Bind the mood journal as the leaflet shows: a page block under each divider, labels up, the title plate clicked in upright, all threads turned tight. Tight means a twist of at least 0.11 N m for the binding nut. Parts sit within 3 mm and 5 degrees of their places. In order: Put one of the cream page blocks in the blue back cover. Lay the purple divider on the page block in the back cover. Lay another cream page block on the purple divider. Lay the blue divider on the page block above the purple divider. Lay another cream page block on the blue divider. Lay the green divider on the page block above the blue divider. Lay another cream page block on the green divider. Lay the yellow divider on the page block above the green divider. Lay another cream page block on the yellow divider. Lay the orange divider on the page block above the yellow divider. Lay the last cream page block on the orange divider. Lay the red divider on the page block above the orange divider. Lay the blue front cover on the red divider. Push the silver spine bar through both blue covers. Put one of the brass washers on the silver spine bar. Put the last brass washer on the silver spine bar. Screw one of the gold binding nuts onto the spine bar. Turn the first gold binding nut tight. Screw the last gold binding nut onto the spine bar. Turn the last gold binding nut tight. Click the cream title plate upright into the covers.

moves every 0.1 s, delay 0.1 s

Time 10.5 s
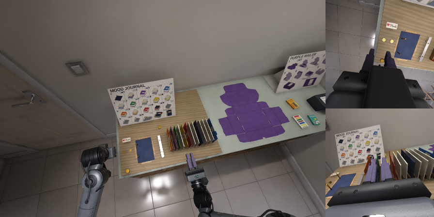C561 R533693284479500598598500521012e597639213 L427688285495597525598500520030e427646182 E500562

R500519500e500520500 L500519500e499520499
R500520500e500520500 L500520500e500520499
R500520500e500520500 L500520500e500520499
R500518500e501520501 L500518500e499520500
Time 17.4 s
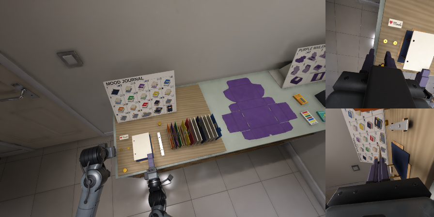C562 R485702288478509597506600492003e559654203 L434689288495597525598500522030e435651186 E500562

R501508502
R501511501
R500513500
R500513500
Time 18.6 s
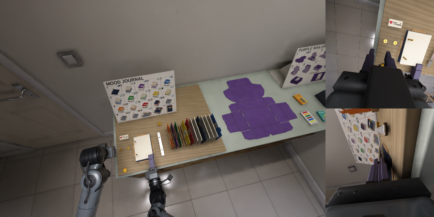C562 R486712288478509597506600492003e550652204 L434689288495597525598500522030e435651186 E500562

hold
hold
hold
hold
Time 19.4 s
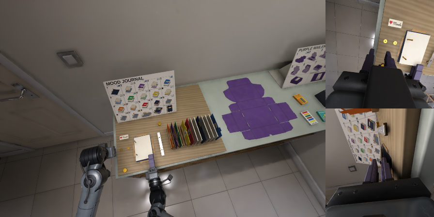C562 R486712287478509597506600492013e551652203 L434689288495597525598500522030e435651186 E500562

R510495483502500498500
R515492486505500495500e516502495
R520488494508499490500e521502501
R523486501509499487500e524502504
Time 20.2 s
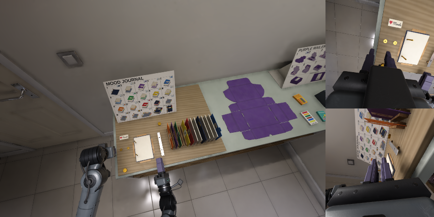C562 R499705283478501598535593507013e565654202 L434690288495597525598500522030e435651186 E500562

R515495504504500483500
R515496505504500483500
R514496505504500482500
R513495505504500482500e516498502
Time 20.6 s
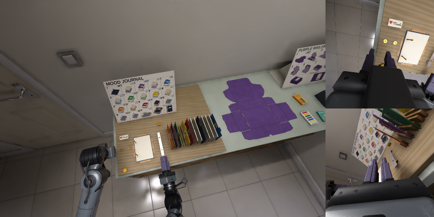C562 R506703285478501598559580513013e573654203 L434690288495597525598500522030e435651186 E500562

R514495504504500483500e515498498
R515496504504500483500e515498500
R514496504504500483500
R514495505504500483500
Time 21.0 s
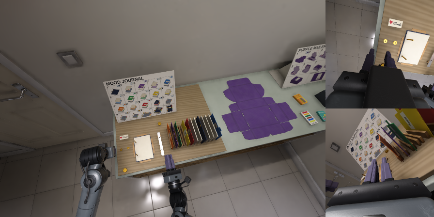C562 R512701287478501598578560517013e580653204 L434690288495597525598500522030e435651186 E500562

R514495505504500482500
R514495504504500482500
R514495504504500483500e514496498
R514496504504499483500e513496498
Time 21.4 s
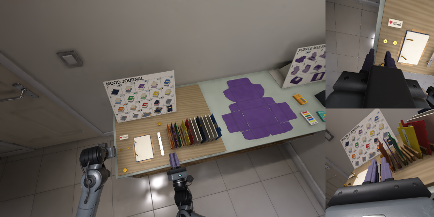C562 R518699289479500598592535520013e587652207 L434689288495597525598500522030e435651186 E500562

R514496504504500483500
R513495506504500483500
R510496509504500485500
R508497512503500488500
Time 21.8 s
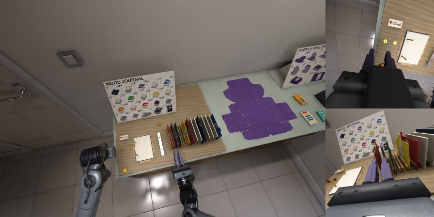C562 R524697291478500598597509522013e592650207 L434690288495597525598500522030e435651186 E500562

R502498516501500493500
R498499519
R496500518
R497500515
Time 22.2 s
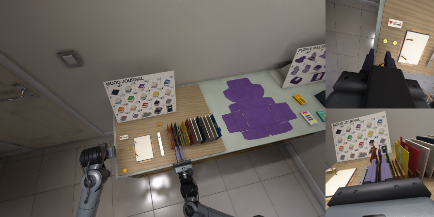C562 R525697299478500598598500522013e594650212 L434690288495597525598500522030e435651186 E500562

R498500508
R499500503
hold
hold
R500500500500500500487
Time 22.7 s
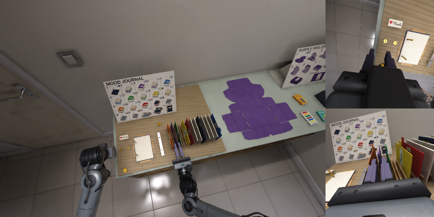C562 R524697302478500598598500522013e592650214 L434690288495597525598500522030e435651186 E500562

hold
hold
hold
R500498500
R500492499
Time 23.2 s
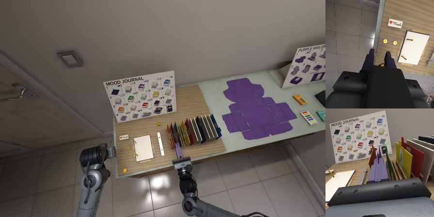C562 R524697302478500598598500522001e592650214 L434690288495597525598500522030e435651186 E500562

R500483500
R500470500
R500459500
R500453500
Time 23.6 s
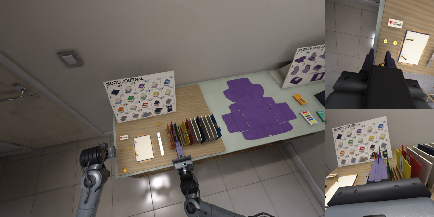C562 R524687302478501598598500522001e597648214 L434690288495597525598500522030e435651186 E500562

R500451500501500501500
R497453499500500504500e514493506
R493460498499500507500
R488478497498500512500
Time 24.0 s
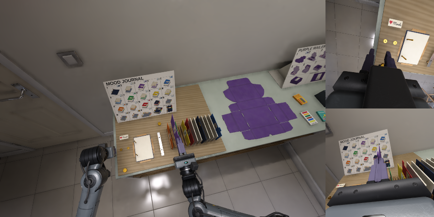C562 R523666301478500598598504522001e606644216 L434690288495597525598500522030e435651186 E500562

R485496495497500516500
R483503494497500517500
R484504494497500517500
R484506495496500517500
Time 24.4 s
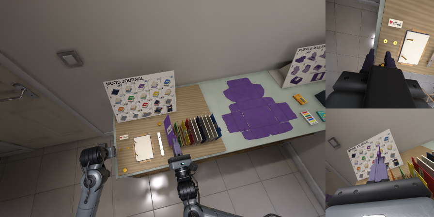C562 R517663299478500598594528521001e602646214 L434690288495597525598500522030e435651186 E500562

R484508495496500517500
R485512494496500517500
R485515494495501517500
R485517495495501517500
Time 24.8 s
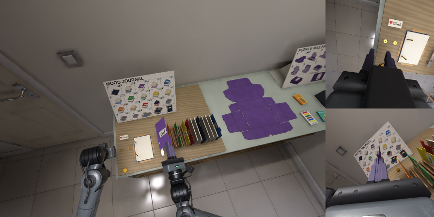C562 R510668297478501598583553518001e595649211 L434690288495597525598500522030e435651186 E500562

R484518495495501517500
R485518494495500516500
R485518494495500516500
R485518495495501517500
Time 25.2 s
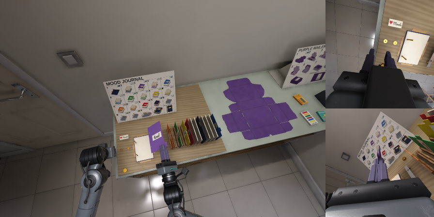C562 R503675294479503598567573512001e586652207 L434690288495597525598500522030e435651186 E500562

R485518495495501517500
R485518494495501517500e482503496
R485518494494501516500e482502496
R485517495495500516500
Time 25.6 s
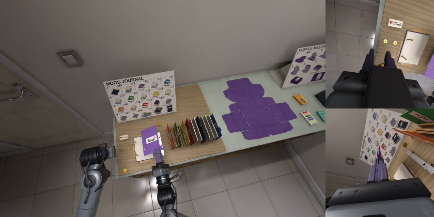C562 R496684292479505598545589505001e577653204 L434690288495597525598500522030e435651186 E500562

R485518495495500517500
R484519494495501517500
R484519494495501516500
R486520495495500515500
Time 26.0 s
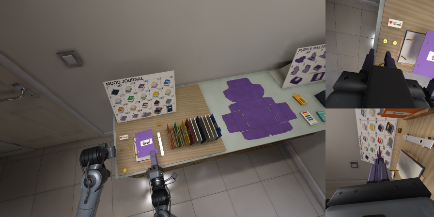C562 R489692289479507597521598498001e568654201 L434690288495597525598500522030e435651186 E500562

R489521496496500513500
R494520498497500507500
R497518499
R500510500500500500500
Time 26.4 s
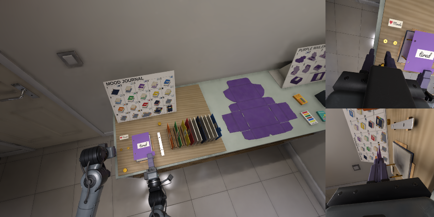C562 R485701288478509597506600492001e560653199 L434690288495597525598500522030e435651186 E500562

hold
hold
R502504501
R502508502
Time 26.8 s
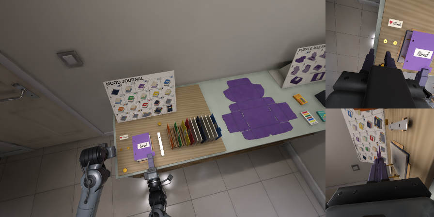C562 R485703288478509597506600493001e558653200 L434690288495597525598500522030e435651186 E500562

R501511501
R500512500
R500513500
R500513500
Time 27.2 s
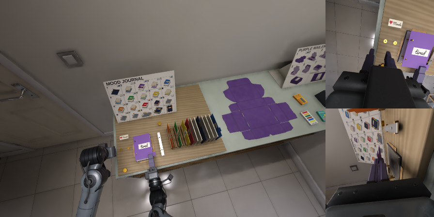C562 R486708288478508597506600493001e554653201 L434690288495597525598500522030e435651186 E500562

R500512500
R499510500
R500506500
R500502500
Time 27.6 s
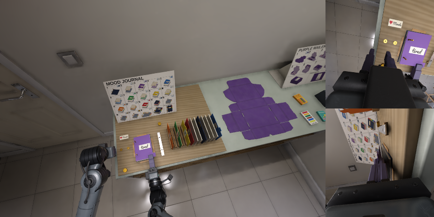C562 R486712288478508597506600493001e550652201 L434690288495597525598500522030e435651186 E500562

hold
hold
R500500500500500500512
hold
hold
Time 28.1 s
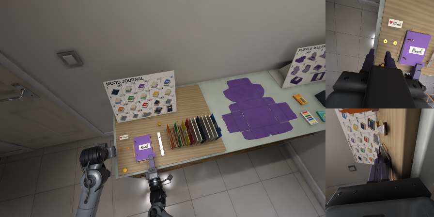C562 R486713288478508597506600493001e550652202 L434690288495597525598500522030e435651186 E500562

hold
R500500499
R502499493
R504498486
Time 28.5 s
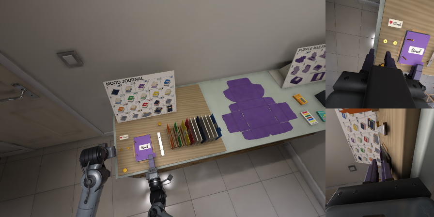C562 R486712287478508597506600493013e551652201 L434689288495597525598500522030e435651186 E500562

R510495483502500498500
R515491485505500495500
R522488494508500490500
R527486502509500487500
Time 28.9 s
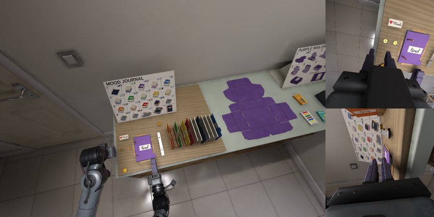C562 R491710281478505597511599497013e555652197 L434690288495597525598500522030e435651186 E500562

R528489506507499485500
R529494507505500483500
R528495507505500482500
R527495508504500482500
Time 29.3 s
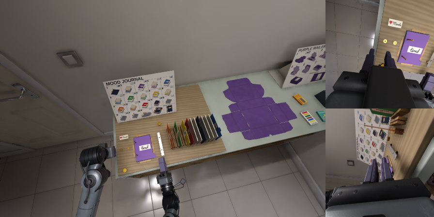C562 R504706284478501598535593507013e568653198 L434690288495597525598500522030e435651186 E500562

R527495508504500483500
R527495507504500483500
R527495507504500483500
R528495508504500482500e526495511
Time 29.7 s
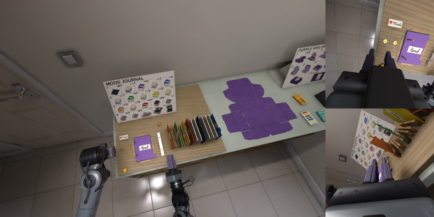C562 R517703288478501598562578513013e584652202 L434690288495597525598500522030e435651186 E500562

R528496508504500482500e525495511
R527496508504500483500
R527495506504500483500
R527495507504500482500
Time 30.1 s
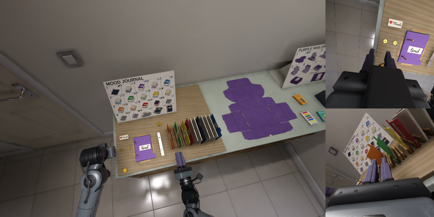C562 R529701291478501598580557517013e595649206 L434689288495597525598500522030e435651186 E500562

R528495508504500482500
R528495508504500483500
R527496507504500483500
R527496507504500483500
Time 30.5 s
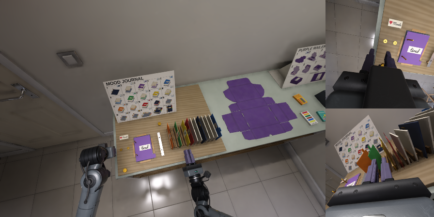C562 R540699294478501598591535520013e602646208 L434689288495597525598500522030e435651186 E500562

R527496507504500483500
R526495508504499483500
R522496511504499485500
R517497515503500488500
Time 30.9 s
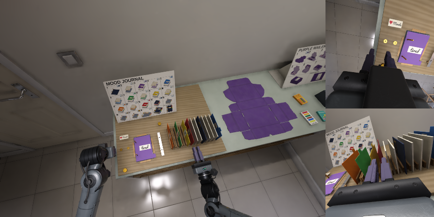C562 R552697298478500597597509522013e611642211 L434689288495597525598500522030e435651186 E500562

R507498518502501493500
R499499519
R496500518500500500500
R496500514
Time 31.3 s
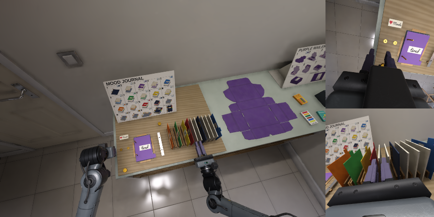C562 R554696306478499598598500522013e612641215 L434689288495597525598500522030e435651186 E500562

R498500508
hold
hold
hold
R500500500500500500487
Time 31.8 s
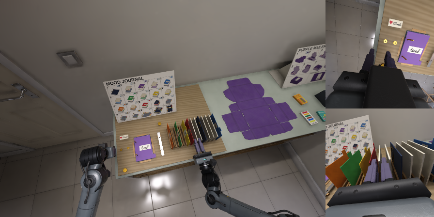C562 R554697309478500598598500522013e611641217 L434689288495597525598500522030e435651186 E500562

hold
hold
hold
R500500500
hold
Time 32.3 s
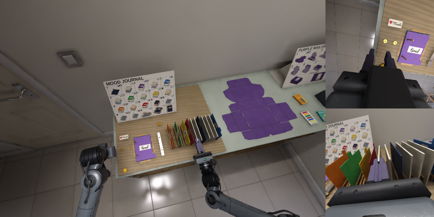C562 R554697309478500598598500522003e611641217 L434689288495597525598500522030e435651186 E500562

R500496500
R500488500e509493504
R500476500
R500464501
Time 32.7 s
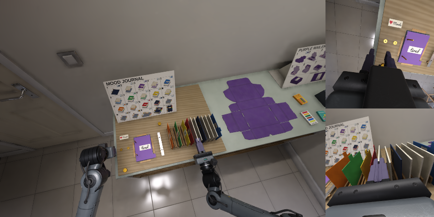C562 R554693308478500598598500522003e613640217 L434690288495597525598500522030e435651186 E500562

R500455500
R500451500
R497452500500500502500
R491455498499500506500
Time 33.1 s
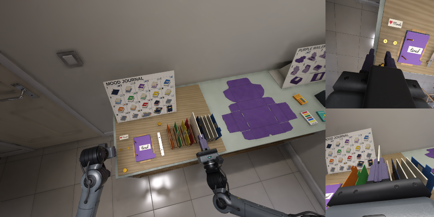C562 R554673308478500598598500522003e623632218 L434690288495597525598500522030e435651186 E500562

R483469496499500510500
R477489494498500514500
R472502493497500517500e483517501
R471506492497500517500
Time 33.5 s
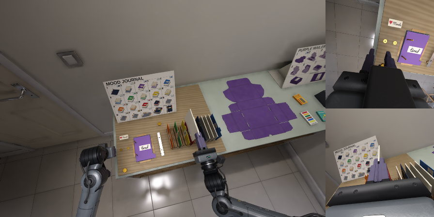C562 R545663306478500598596518521003e624631217 L434690288495597525598500522030e435651186 E500562

R472505493497500517500
R471506492496499517500
R471506492496499517500
R472505492496500517500
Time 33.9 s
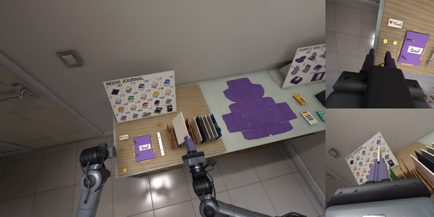C562 R533665303478500597588544520003e615638217 L434689288495597525598500522030e435651186 E500562

R472506493496500517500
R472507493496500517500
R472510492496500517500
R473514492495501517500
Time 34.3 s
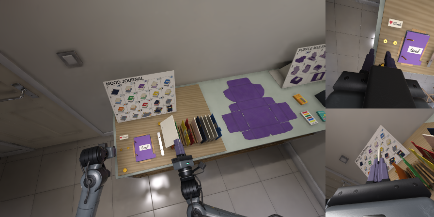C562 R519669299478500598571569516003e601647213 L434689288495597525598500522030e435651186 E500562

R474518492495501517500
R474520491495500517500e472509494
R474521491494500516500e472508494
R474522492494501516500e471508492
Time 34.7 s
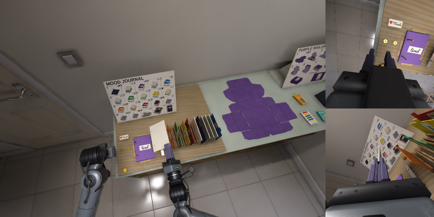C562 R507678295478503598551586509003e588651209 L434689288495597525598500522030e435650186 E500562

R474522491494501517500
R474522491494501517500
R474522491494500516500
R474522491494500516500
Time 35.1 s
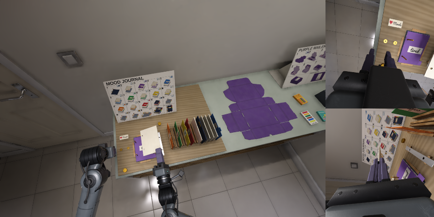C562 R497686292479506598530595501003e578653206 L434689288495597525598500522030e435651186 E500562

R476523492495501516500
R478525493495501514500
R484524495496500510500
R493521498
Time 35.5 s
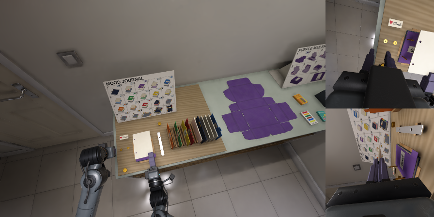C562 R486697288478508597508599493003e564654202 L434689288495597525598500522030e435651186 E500562

R500514499
hold
R500501500
hold
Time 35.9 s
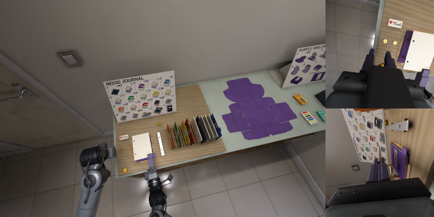C562 R486702288478509597506600492003e559653202 L434689288495597525598500522030e435651186 E500562

hold
R500504501
R501508501500501500500
R501510501
R500512500
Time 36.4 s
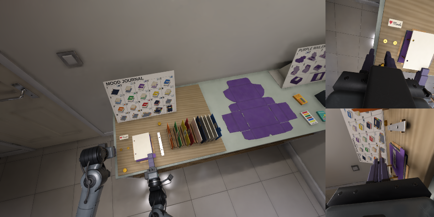C562 R486704288478508597506600493003e557653202 L434689288495597525598500522030e435651186 E500562

R500513500
R500513500
R500512500
R500510500
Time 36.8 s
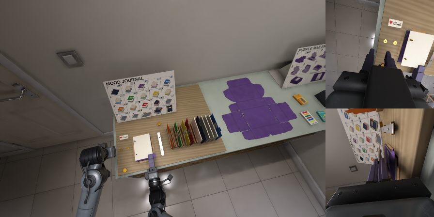C562 R486709288479509597506600492003e553653203 L434689288495597525598500522030e435651186 E500562

R500506500
hold
hold
hold
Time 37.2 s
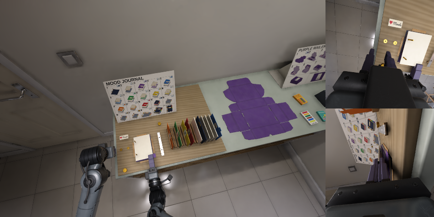C562 R486712288479509597506600492003e550652203 L434689288495597525598500522030e435651186 E500562

R500500500501500500510
hold
hold
hold
hold
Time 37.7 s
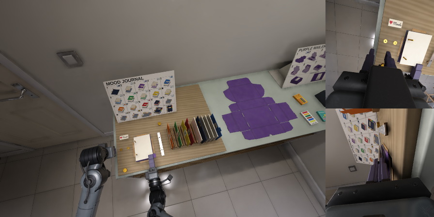C562 R486712288479508597506600493007e549652203 L434689288495597525598500522030e435651186 E500562

hold
R501500496
R503499489
R507497484501500499500
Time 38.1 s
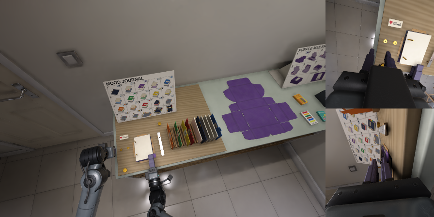C562 R486712288479508597506600493013e550652203 L434689288495597525598500522030e435651186 E500562

R512494483503500496500
R520489490506499493500
R529487499508499489500
R537488506508499485500
